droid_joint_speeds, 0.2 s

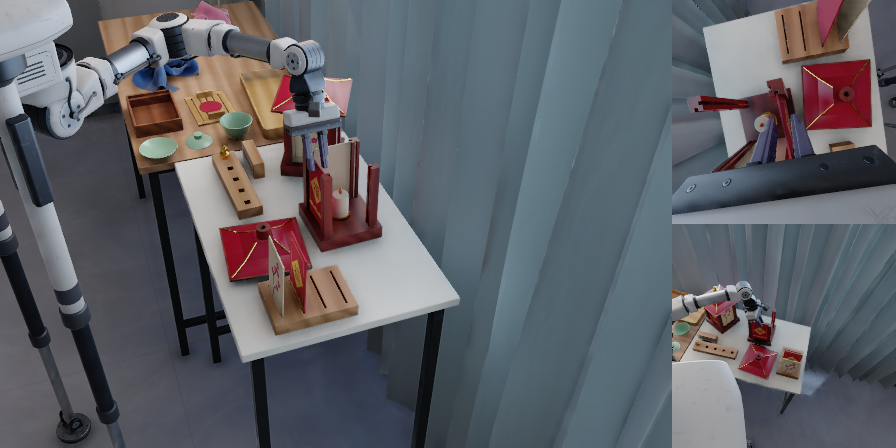R joints -19 90 83 102 77 79 30, 642 -335 192, -14 -32 -94, -92 38 1, 20. Torso joints 630. Camera -260 -1274 1090, 55 54 -63, 71 -71 1

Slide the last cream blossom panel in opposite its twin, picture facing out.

[0.11, 0.17, -0.18, 0.13, -0.16, 0.07, -0.28, 0.82, -0.001]
